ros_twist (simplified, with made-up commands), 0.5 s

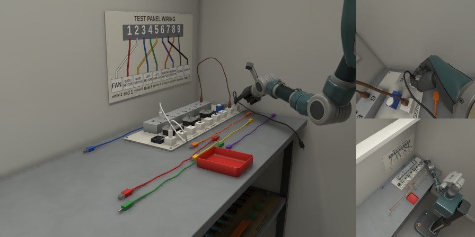R 578 -548 58, 79 -4 -62, -1 -100 5, 1, tips 16 36 124, 16 57 125, 7 45 63, -10 43 56, -22 42 51. Base. Camera 13 854 399, 51 -81 -28, -85 -53 1

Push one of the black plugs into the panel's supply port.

twist: {linear: {x: 0.000, y: -0.001, z: -0.010}, angular: {x: 0.00, y: 0.00, z: 0.00}}
gripper: {position: 0.000}
thumb: {thumb_x: 0.000, thumb_y: 0.000, thumb_z: 0.000}
index: {index_x: 0.000, index_y: 0.000, index_z: 0.000}
middle: {middle_x: 0.000, middle_y: 0.000, middle_z: 0.000}
ring: {ring_x: 0.000, ring_y: 0.000, ring_z: 0.000}
little: {little_x: 0.000, little_y: 0.000, little_z: 0.000}
cmd_vel: {linear: {x: 0.000, y: 0.000}, angular: {z: 0.000}}
